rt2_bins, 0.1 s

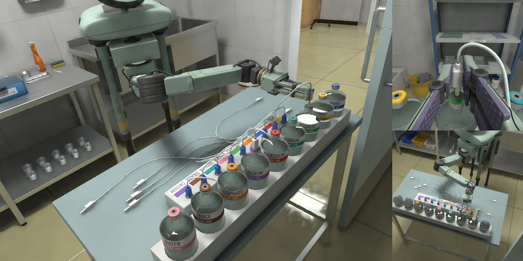R 752 463 237, 90 43 -9, 43 -90 0, 14. Base. Camera 1464 -99 666, -82 21 -53, 31 94 -12

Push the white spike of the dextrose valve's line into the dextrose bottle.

0 128 128 126 128 128 128 255 128 128 128
